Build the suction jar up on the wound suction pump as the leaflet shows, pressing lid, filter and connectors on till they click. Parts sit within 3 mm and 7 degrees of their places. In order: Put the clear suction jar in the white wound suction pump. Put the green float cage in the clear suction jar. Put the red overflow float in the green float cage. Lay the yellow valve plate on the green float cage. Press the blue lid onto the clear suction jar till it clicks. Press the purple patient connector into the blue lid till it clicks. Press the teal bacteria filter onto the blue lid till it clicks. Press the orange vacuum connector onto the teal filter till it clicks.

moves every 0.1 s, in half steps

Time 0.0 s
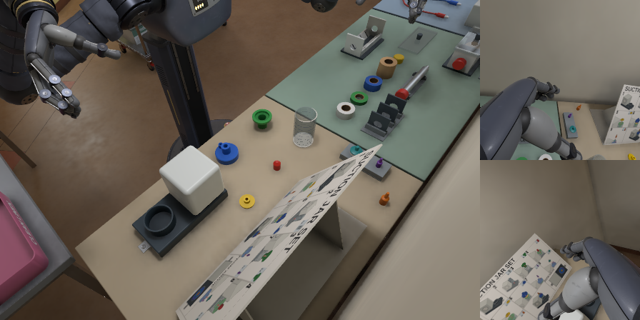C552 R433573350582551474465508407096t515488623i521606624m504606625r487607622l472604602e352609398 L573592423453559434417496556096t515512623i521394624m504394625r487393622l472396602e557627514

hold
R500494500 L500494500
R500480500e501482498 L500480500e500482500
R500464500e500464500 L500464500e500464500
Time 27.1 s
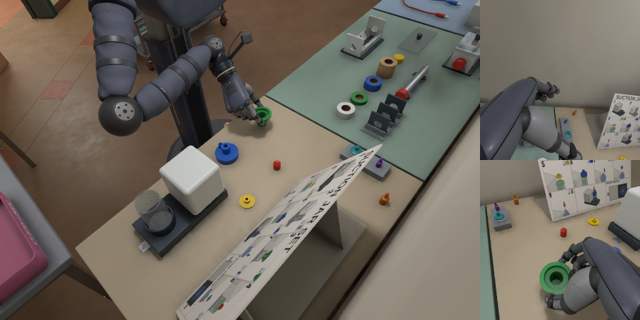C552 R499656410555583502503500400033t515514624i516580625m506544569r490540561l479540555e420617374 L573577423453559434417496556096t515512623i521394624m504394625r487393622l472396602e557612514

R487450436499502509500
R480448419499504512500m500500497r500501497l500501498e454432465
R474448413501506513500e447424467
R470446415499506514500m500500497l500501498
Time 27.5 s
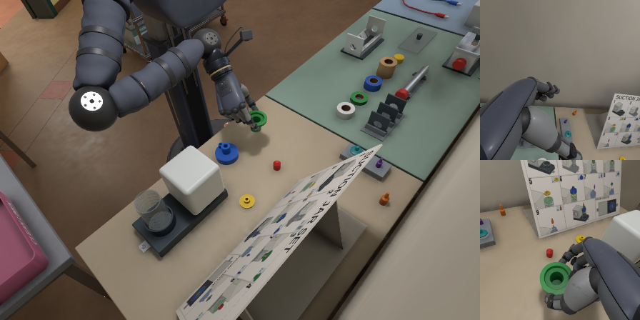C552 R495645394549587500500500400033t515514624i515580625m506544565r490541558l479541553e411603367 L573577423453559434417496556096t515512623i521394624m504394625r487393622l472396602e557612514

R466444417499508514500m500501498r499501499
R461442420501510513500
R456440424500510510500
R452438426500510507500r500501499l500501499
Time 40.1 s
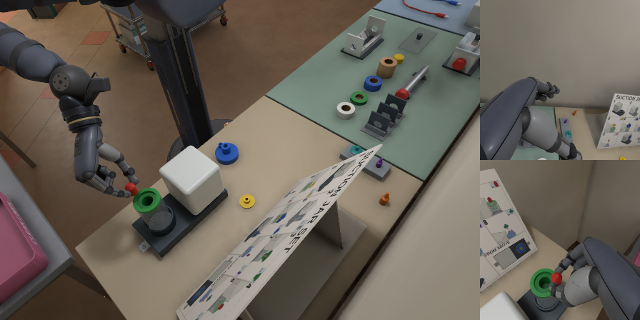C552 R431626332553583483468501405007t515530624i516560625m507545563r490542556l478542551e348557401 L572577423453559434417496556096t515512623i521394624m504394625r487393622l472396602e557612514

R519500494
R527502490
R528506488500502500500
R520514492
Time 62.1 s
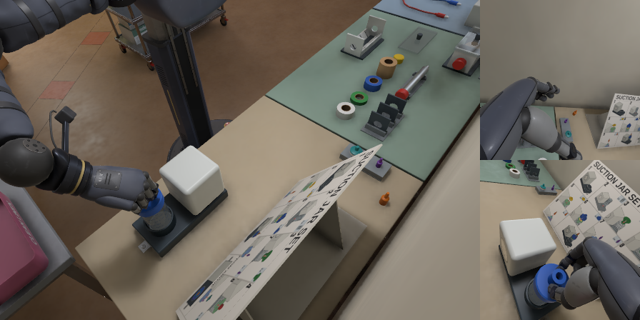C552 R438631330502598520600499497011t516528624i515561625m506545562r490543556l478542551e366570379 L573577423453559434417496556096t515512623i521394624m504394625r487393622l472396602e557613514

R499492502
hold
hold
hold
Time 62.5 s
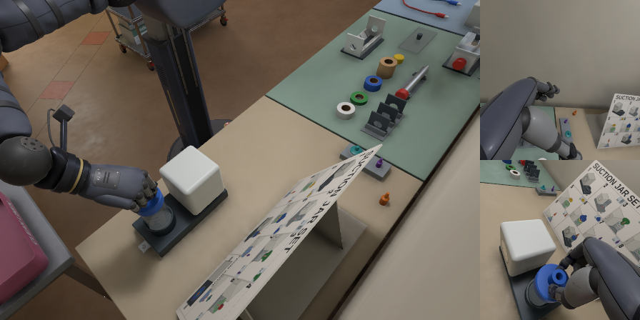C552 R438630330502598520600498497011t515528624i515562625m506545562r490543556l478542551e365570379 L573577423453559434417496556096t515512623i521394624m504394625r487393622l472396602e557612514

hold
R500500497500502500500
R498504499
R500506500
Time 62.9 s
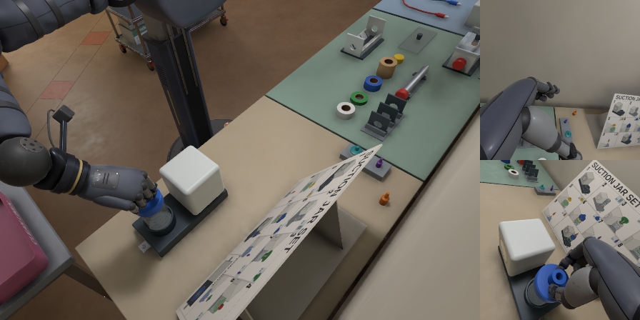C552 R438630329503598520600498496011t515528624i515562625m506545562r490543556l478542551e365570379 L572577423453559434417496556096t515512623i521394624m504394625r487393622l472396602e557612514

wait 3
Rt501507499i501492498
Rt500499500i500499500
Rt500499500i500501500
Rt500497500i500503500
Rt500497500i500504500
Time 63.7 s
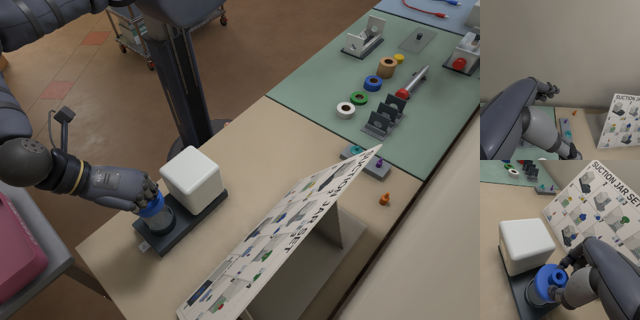C552 R438631329502598520600498496015t515525624i515564625m506545562r490543556l478542551e366570379 L573577423453559434417496556096t515512623i521394624m504394625r487393622l472396602e557612514

Rt500492500i500510500m500500502r500499502l500499501
Rt500494500i500510500m500497504r500500504l501498505
Rm500498507r500499504l500499503
Rm500498508r500497504l501498505
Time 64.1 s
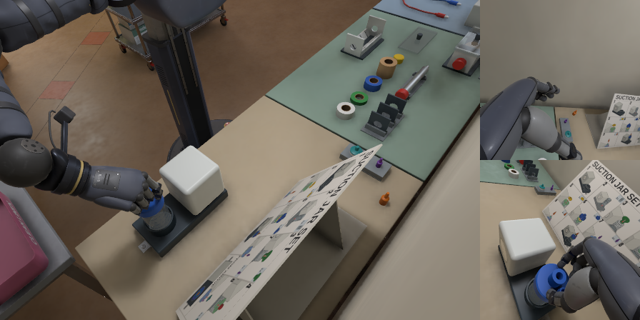C552 R438631329503598520600498496025t515519624i515575625m507543568r490542560l478541555e366570379 L572577423453559434417496556096t515512623i521394624m504394625r487393622l472396602e557612514

Rm500500506r500497504l500500503
R500494500m500501505r500499504l500500502
R500484500r500501503l501500502
R504472501500502500500r500500502l501500501
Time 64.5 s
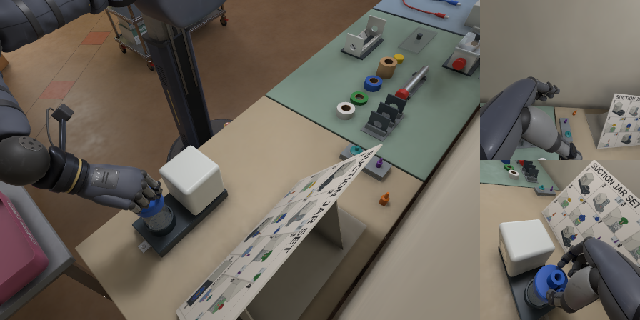C552 R438629329503598520600498496026t515519624i515575625m506544574r490540565l478540558e365570379 L572577423453559434417496556096t515512623i521394624m504394625r487393622l472396602e557612514

R512466504503506500500r500500502
R527470510504510501500l500499501
R548478515507516500500
R568490522508524499500
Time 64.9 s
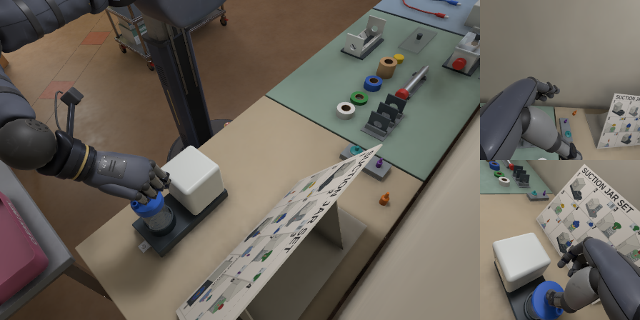C552 R446623332505597523599499486026t515519624i515575625m506544574r490540566l478539559e366570379 L572577423453559434417496556096t515512623i521394624m504394625r487393622l472396602e557612514

R585500526508530499500
R594508530510532497500
R599514534510534497500
R600516535510534497500
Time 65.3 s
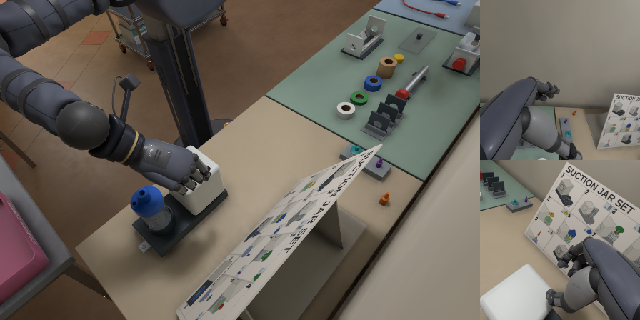C552 R466625339512595528593499463026t515519624i515575625m506544574r490540566l478539559e370572376 L572577423453559434417496556096t515512623i521394624m504394625r487393622l472396602e557612514

R600514535509536494500
R599514534509536494500e541512473
R598516536509536494500e547512472
R599516537509536494500e555510471
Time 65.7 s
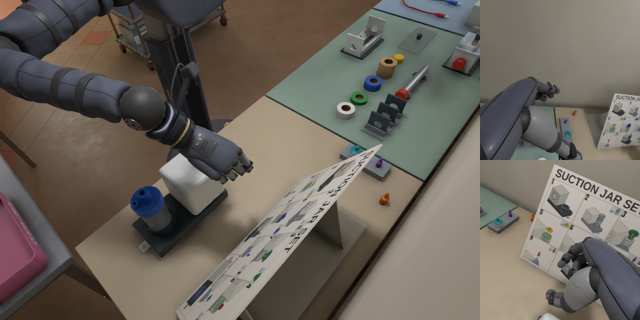C552 R488628346523593530580499440026t515519624i515575625m506544574r490540566l478539559e379575370 L572577423453559434417496556096t515512623i521394624m504394625r487393622l472396602e557612514

R599520537507536493500e561520473
R598518538507536493500e569520473
R595520539509536491500
R598518538507536490500
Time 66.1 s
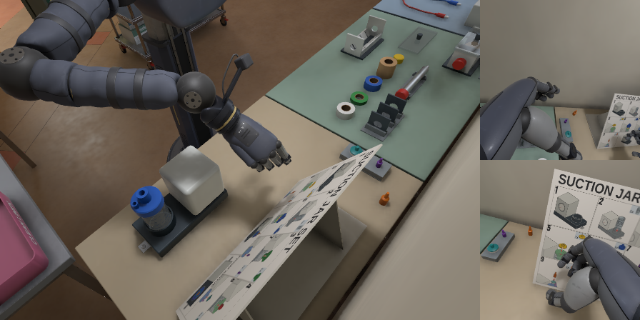C552 R509632354535589528563500422026t515519624i515575625m506544574r490540566l478539559e394579364 L572577423453559434417496556096t515512623i521394624m504394625r487393622l472396602e557613514

R597520540506538492500
R596522537506538492500
R598522536505536489500
R597528533504536488500
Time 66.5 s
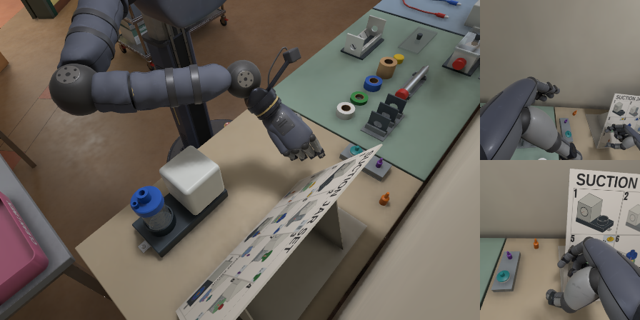C552 R530637362548585521540500409026t515519624i515575625m506544574r490540566l478539559e415588362 L573577423453559434417496556096t515512623i521394624m504394625r487393622l472396602e557612514

R595530529503536490500e610548518
R595536522503536490500e611548528
R597540516504536488500e609546537
R589544510504532488500e599544544
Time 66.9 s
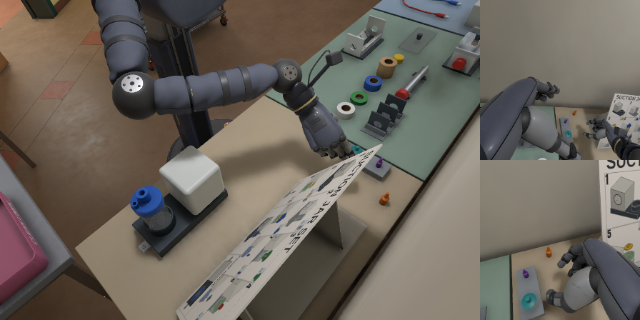C552 R551645366558581509516500401026t515519624i515575625m506544574r490540566l478539559e438598368 L573577423453559434417496556096t515512623i521394624m504394625r487393622l472396602e557613514

R578540502501526488500e583536545
R557534496500520490500e559528538
R537524497500512493500
R518512496501506496500
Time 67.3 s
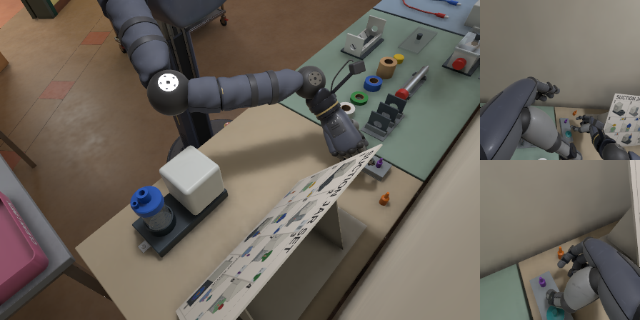C552 R563651366564577502503500400026t515519624i515575625m506544574r490540566l478539559e452605376 L573577423453559434417496556096t515512623i521394624m504394625r487393622l472396602e557613514

R505504496
hold
hold
R504506501t500503500i500496500
R513512502t500507501i500492500
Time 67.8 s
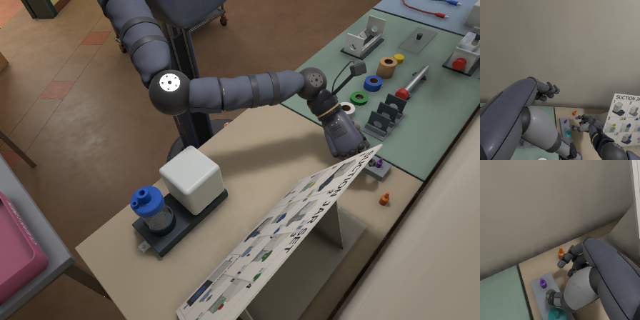C552 R563652365564577502503500400025t515519624i515574625m506544574r490540566l478539559e453605377 L572577423453559434417496556096t515512623i521394624m504394625r487393622l472396602e557612514

R523522502497502500500t500504500i500495499m500500499r500500499
R527528500t500501500i500497500m499500500r501500500
R528526503t500504500i500496500r501500500
R523520502m500500501r500500501
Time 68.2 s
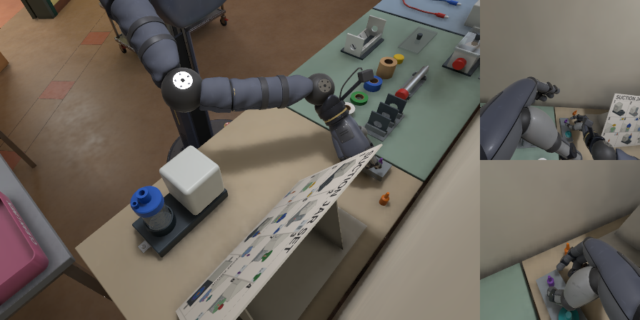C552 R569657366564577501502499400017t515524624i515569625m506544574r491540566l478539559e459607381 L573577423453559434417496556096t515512623i521394624m504394625r487393622l472396602e557612514

R517514500r499500500
R510510500t500503499i500497499
R504506501t501508498i501491498m500500498r500500498l501500499
Rt500503499i500498499m500500499r500500499l501500500
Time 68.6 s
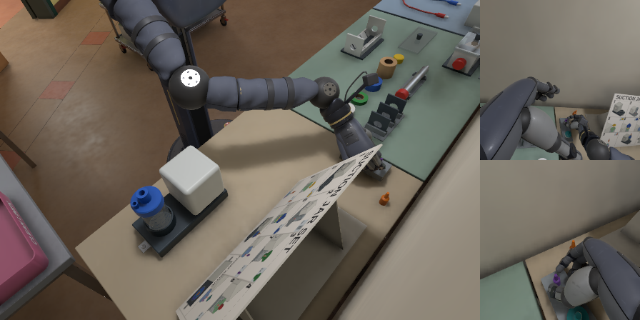C552 R572659366564577501502499400009t515530624i516563625m506544574r490540566l479539559e461608384 L573577423453559434417496556096t515512623i521394624m504394625r487393622l472396602e557612514

Rt500506499i500495499m500500498r500500498l500500499
Rt499497501i499505501m500500501r500500501l500500501
Rt499499501i499501501
Rt500501501i500500501
hold
Rt500504500i500496500
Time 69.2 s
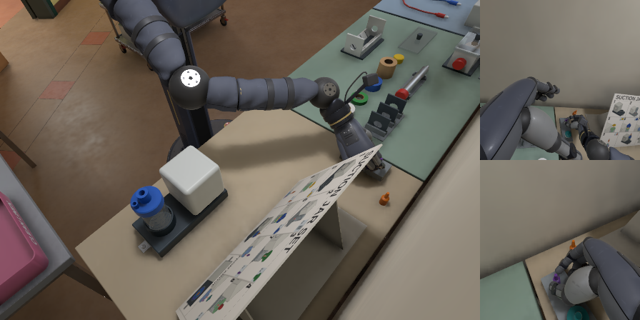C552 R572659366564577501502499400005t515533624i516561625m506544574r490540566l479539560e461608384 L573577423453559434417496556096t515512623i521394624m504394625r487393622l472396602e557612514

Rt500504500i500496500
Rt499504500i500496500
Rt500504500i501496500
Rt500502500i501496500
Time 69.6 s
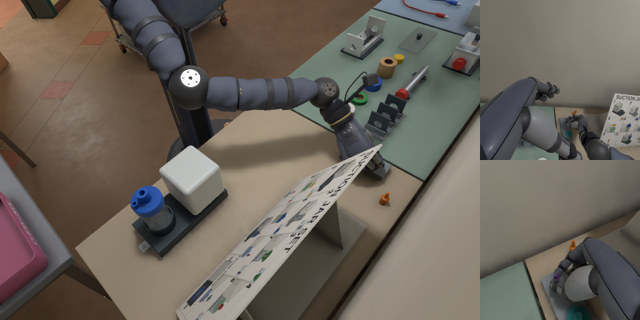C552 R572659366564577501502499400000t515537624i516558626m506544574r490540566l479539560e461608384 L573577423453559434417496556096t515512623i521394624m504394625r487393622l472396602e557612514

Rt500503499i500497499r500500499
Rt501507497i501493497m500500497r500500497l500500498
R500498500l501500497
R500488500t501508498i501493498m500500497r500500497
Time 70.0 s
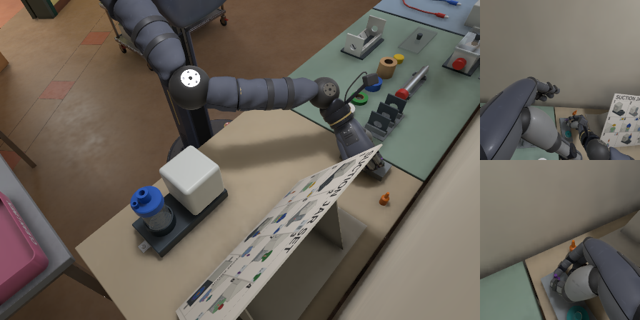C552 R571659366564577501502499400000t515537624i516556625m506544572r490540564l479539558e461608384 L573577423453559434417496556096t515512623i521394624m504394625r487393622l472396602e557612514

R498474499t501508498m500500497r500500497l501501497
R494462498i501493498m500500497r500500497e490480483
R482454497m500500497r500500497l500500498e481476474
R461450496500502500500m500500497r500500497l500500498e463480466
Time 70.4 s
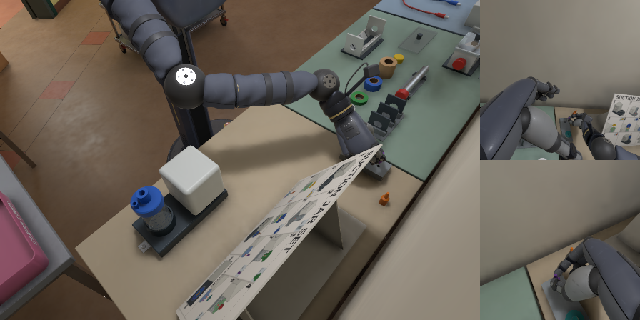C552 R570652366564577501502499400000t515538624i516556625m506544568r490540561l479540555e459605380 L573577423453559434417496556096t515512623i521394624m504394625r487393622l472396602e557612514

R437450492500506500500m500500497l500500498e445484460
R417450489501508498500i502492497m500500497r500501498l500501498e428484456
R403454487501508498500e418484456
R397460482500508500500t501508497i501492497m500500497r500501498l500501498e413484460
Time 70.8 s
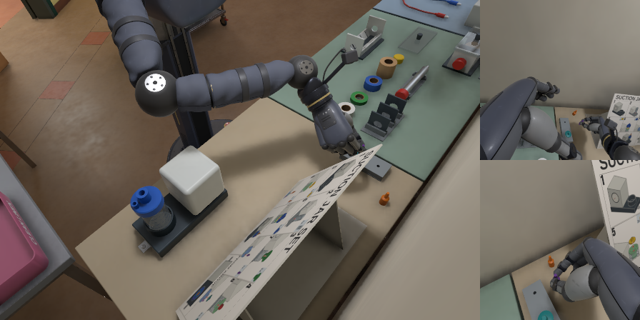C552 R553642363565576497497499400000t515538624i517556625m507544565r490540558l479540553e445601371 L573577423453559434417496556096t515512623i521394624m504394625r487393622l472396602e557612514

R395464479500510500500e411482466
R396466477500510500500e409478472
R395468474502508501500m500501499r499502499l500501499
R395470471502508501500
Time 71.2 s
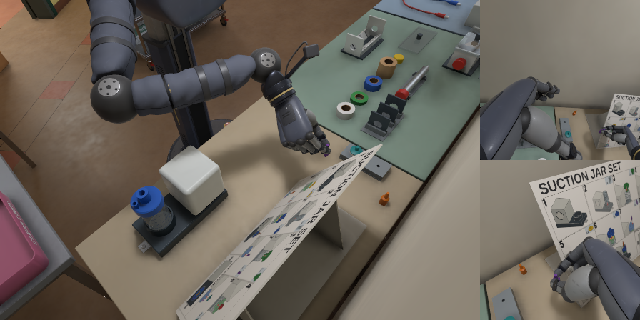C552 R531634358564576493490499401000t515537624i516556625m507544563r490541556l478541551e425597365 L573577423453559434417496556096t515512623i521394624m504394625r487393622l472396602e557612514

R395472469500506500500
R395476469500506500500
R395476469502506501500e396456501
R395476471502506501500
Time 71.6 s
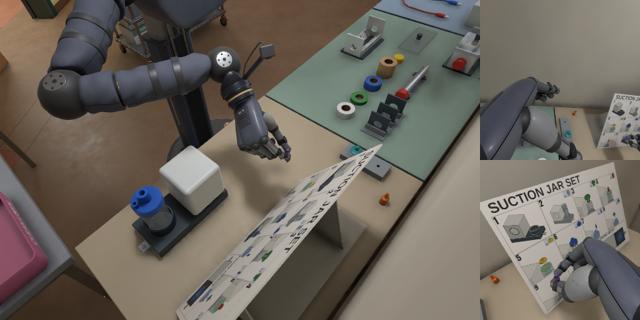C552 R509629351564576490485500401000t515537624i516556625m507545562r490543556l478542551e403590364 L572577423453559434417496556096t515512623i521394624m504394625r487393622l472396602e557612514

R395474471500506500500
R395476471499506502500
R396474470499506502500
R396474470500506500500
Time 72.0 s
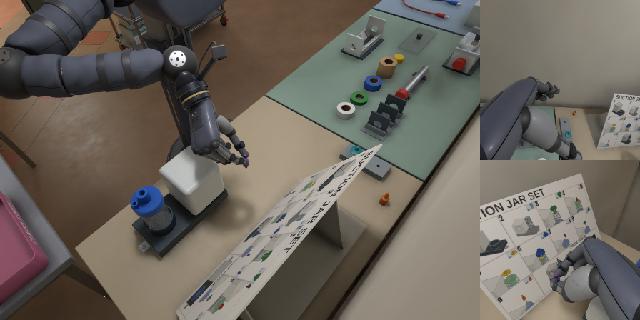C552 R486623345563576487481499402000t515537624i516556625m507545562r490543556l478542550e381579369 L572577423453559434417496556096t515512623i521394624m504394625r487393622l472396602e557612514

R395474471500506500500
R395474471502508501500
R395474469502508501500
R395476469500506500500e426442575
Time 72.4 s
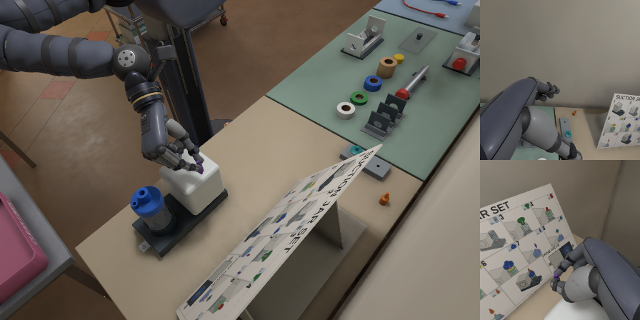C552 R464618338562577484475500403000t515537624i516556625m507545562r490543556l478542550e362566382 L572577423453559434417496556096t515512623i521394624m504394625r487393622l472396602e557612514

R395478471500506500500e433448580
R395480471500506500500
R395486471500506503500
R401498473500506503500
